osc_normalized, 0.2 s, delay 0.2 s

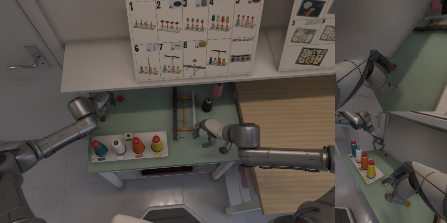R 454 -159 902, -17 29 -94, 87 49 0, 32, tips 15 26 134, 25 75 135, 7 75 135, -11 43 71. L 676 225 806, 0 -4 -100, -89 46 -2, 37, tips 14 -24 134, 26 -77 135, 7 -78 135, -11 -43 71. Base. Camera 151 -5 1884, 41 -3 -91, -8 -100 0

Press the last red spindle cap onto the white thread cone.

[0.002, -0.004, -0.002, 0.000, 0.000, 0.000, 0.37, 0.000, 0.000, 0.000, 0.000, 0.000, 0.000, 0.000, 0.000, 0.000, 0.000, 0.000, 0.000, 0.174, -0.071, -0.060, 0.015, -0.001, -0.029, 0.29, 0.000, 0.000, 0.000, 0.000, 0.000, 0.000, 0.000, 0.000, 0.000, 0.000, 0.000, 0.000, 0.000, 0.000, 0.000]
